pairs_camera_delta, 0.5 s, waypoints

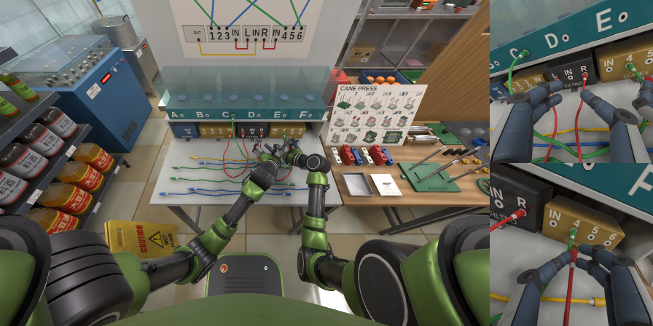R 213 -96 826, -1 -57 82, 91 -36 -23, 7, tips 0 -8 145, 12 19 147, -12 12 146. L 82 -83 760, -20 -65 73, 91 15 38, 26, tips 0 22 145, 12 -21 147, -12 -21 147. Base. Head 0 55. Camera 1503, 0 -57 -82

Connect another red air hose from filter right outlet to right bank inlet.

R: position x=-41 y=-10 z=+4 rotation rx=+0.0 ry=+0.0 rz=+0.0 grip=-7 thumb thumb_x=+0 thumb_y=+14 thumb_z=-6 index index_x=+0 index_y=+0 index_z=+0 middle middle_x=+0 middle_y=-19 middle_z=-8 | L: position x=-155 y=+4 z=-30 rotation rx=-2.8 ry=-14.6 rz=-27.8 grip=-1 thumb thumb_x=+0 thumb_y=+0 thumb_z=+0 index index_x=+0 index_y=+0 index_z=+0 middle middle_x=+0 middle_y=-1 middle_z=+0 | base forward=+0 left=+0 turn_left=+0.0
